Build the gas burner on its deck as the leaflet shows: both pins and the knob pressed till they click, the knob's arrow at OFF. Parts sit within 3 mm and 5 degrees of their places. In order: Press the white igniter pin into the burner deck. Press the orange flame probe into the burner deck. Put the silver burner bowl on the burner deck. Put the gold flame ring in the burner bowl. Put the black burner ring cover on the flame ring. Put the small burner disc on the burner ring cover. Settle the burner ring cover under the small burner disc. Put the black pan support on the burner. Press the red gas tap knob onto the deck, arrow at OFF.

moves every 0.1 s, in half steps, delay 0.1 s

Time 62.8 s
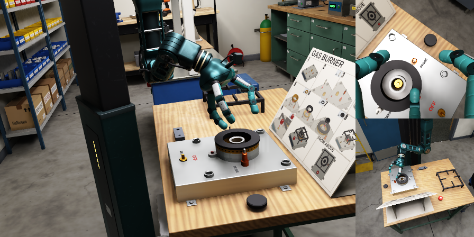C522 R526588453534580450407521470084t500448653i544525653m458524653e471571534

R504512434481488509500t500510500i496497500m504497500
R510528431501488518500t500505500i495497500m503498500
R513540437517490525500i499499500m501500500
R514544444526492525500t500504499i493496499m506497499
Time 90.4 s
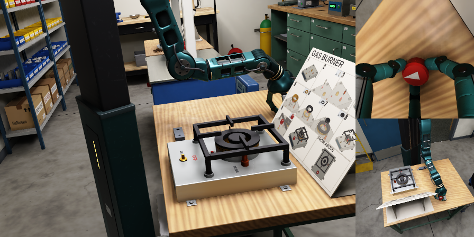C522 R584628551519598509412521457035t500476651i523513651m477514652e493569530

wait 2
R491478502496500501500
R477458505491500502500
R450446502483500505500
R425446493479502506500t500525487i470483481m531482480
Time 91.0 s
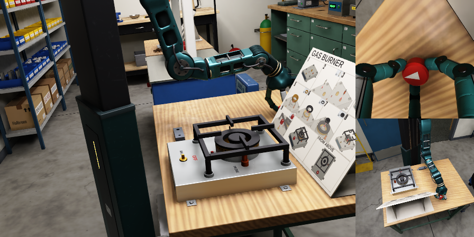C522 R583623552518598506412519457035t500476651i523513651m476514652e491569530

R415448467481508506500t500528485i467481478m535480477
R420450440487514507500t500530483i464479474m537478473
R433454421495520507500
R442458410503524506500
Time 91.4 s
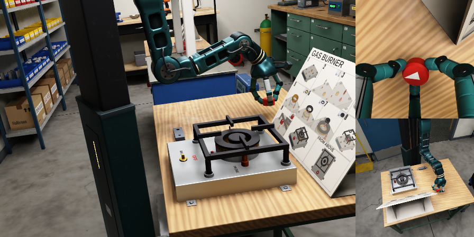C522 R567612545515599493409511460034t500476651i523513651m477514652e479571529

R447462404504524504500
R449462403504524504500
R449462403506526503500
R449462403507528505500
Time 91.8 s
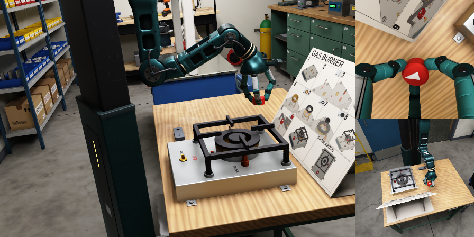C522 R555604526511599494403509476034t500477651i522513651m477514652e469571528

R445464401506528503500
R443464403506530503500
R440468405506530503500
R436472407504530502500
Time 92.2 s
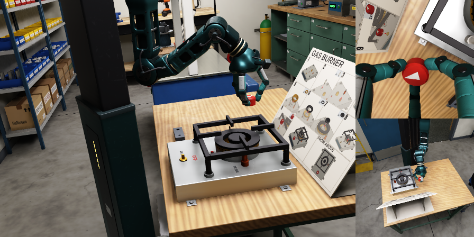C522 R543596507509600498400509496034t500477651i522513651m477514652e467571531

R429480411503530500500
R422486412501530501500
R417490416501530501500
R414492418501530499500
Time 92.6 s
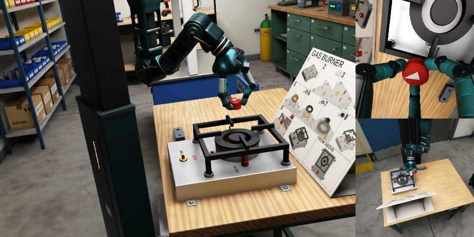C522 R528591489508600499402508518034t500477651i522513651m477514652e468571533

R411496424500532497500
R407498428497532497500
R402502432496534496500
R402510438496534493500
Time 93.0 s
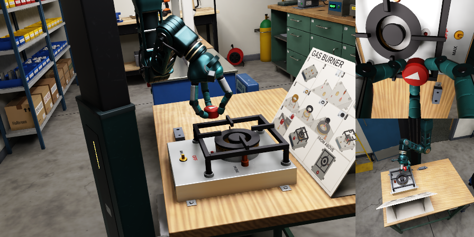C522 R510590473511599498409511539034t500477651i522513651m477514652e472571534

R413534447496532493500m537477472
R430560459495526494500
R457574477496516498500
R481570491497508500500
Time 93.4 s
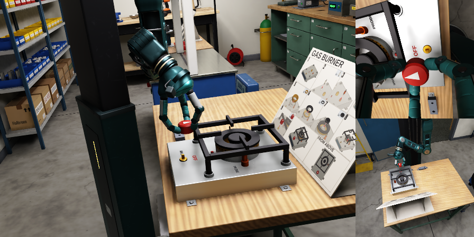C522 R492597462515599493420517558034t500477651i522513651m477514652e474570536

R494546497
hold
hold
hold
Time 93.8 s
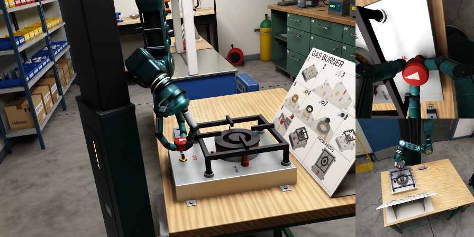C522 R490606461515598491422517561034t500477651i522513651m477514652e475570540

R499506499
R499514499
R500518500501500501500
R501518499
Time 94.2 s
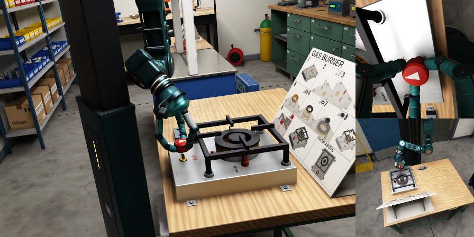C522 R490608461515598491422517560034t500477651i522513651m477514652e475570540

R500520497
R499520499
R499512501
Ri464480475m537477473
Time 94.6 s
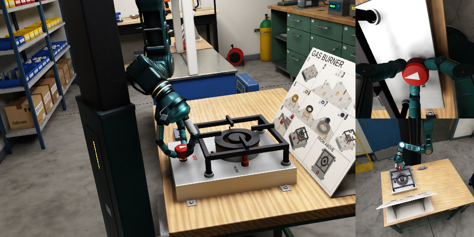C522 R490612461514599492422516561034t500477651i522513651m477514652e475570540

R500500500i464480475m537477473
Ri464480475m537477473
R500502500i464481474m537477472
R500510500i464481474m537477472
R500520500i464481475m537477472
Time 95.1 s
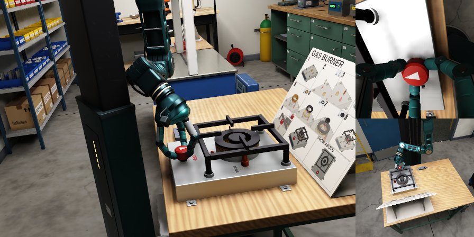C522 R490613461514599492422517561034t500477651i522513651m477514652e475570541

R500524500i464481475m537477472
R500522500t500529484i464481475m537477473
R500522500i464481476m537477473
R500518500t500530483i465480475m537478474
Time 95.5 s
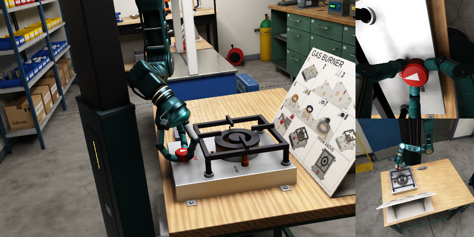C522 R490615461515598491422517561034t500477651i522513650m476514651e475570541

R500506500
R500496500501500501500
R500494500
R500494500
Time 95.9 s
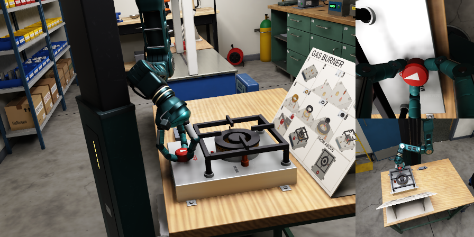C522 R490614461514599492422516561034t500477651i522513651m476514651e475570541

hold
hold
R500498500t500516493i480489490m521488490
R500500500t500501500i499500500m501500500
Rt500499500i501500500m499500500
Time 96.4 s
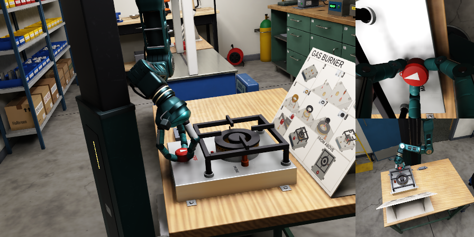C522 R490614461514599492422516561035t500476651i522513651m476514652e475570541

R500496500t500499500i501500500m499500500
R501478499t500499499i501500499m499500499
R502456493496500501500t500498499i501501499m499501499
R505438482484502504500t500493500i504502500m496502500
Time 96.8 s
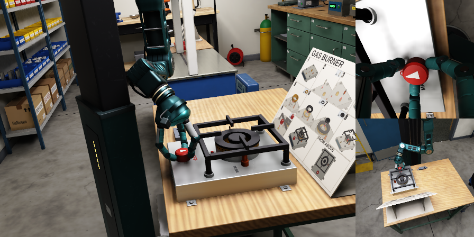C522 R490613461514599491422516561040t500474652i525514652m473515652e475570541

R510432469474504505500t500494501m497501500
R513436461467504506500t500491501i508505501m493504500
R513442458466504504500t500487501i512507501m490506501
R512440459465502500500t500484501i515509501m486508501
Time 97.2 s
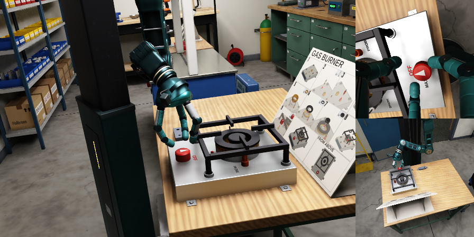C522 R491599454511596475423524559052t500467652i529517651m470518652e474570541

R510432461463500496500t500482500i516509500m485509500
R512424457465498494500t500482500i516509500m484509500
R512422451468498494500t500482500i516509500m484509500
R511426452468500492500t500483500i516509500m484509500
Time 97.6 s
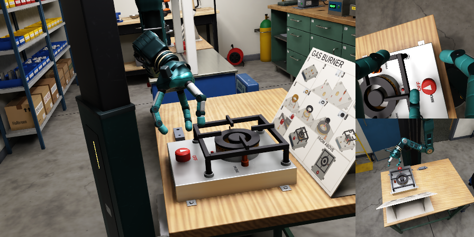C522 R494585445512587452424539552094t500445653i548528652m452528653e474570542

R510436461468500492500t500484500i516509500m484509500
R505462476479500495500t500483500i515509500m485509500
R502486493t500490500m490506499
Rt500492499
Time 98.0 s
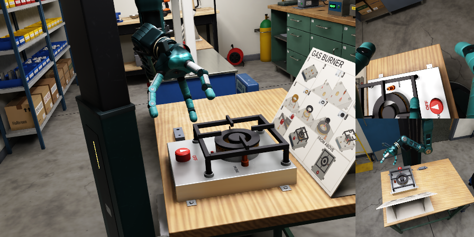C522 R495572436515575435426552542141t500422653i569540653m431540653e474570539

Rt500497500
Rt500499500
Rt500501500
hold
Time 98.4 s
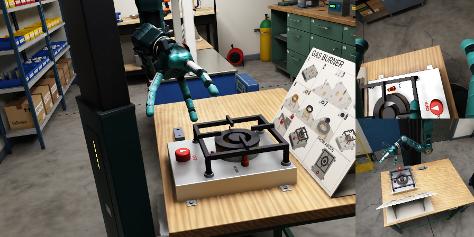C522 R495572436515574435426552542148t500415653i573542653m427542652e474570539

R501502499
hold
hold
hold
hold
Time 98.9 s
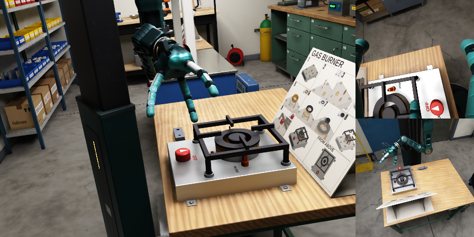C522 R496572436515575435426552542148t500416653i573542653m427542652e474570539

hold
hold
hold
hold
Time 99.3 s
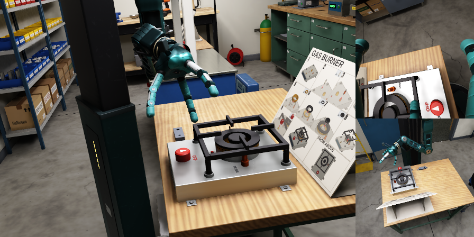C522 R496572436515575435426552542148t500416653i573542653m427542652e474570539

hold
hold
hold
hold
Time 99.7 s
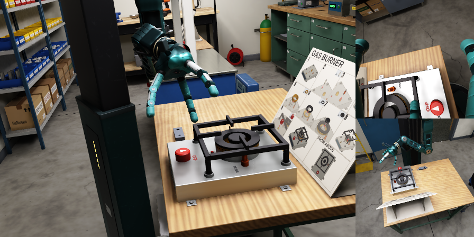C522 R496572436515575435426552542148t500416653i573542653m427542652e474570539

done
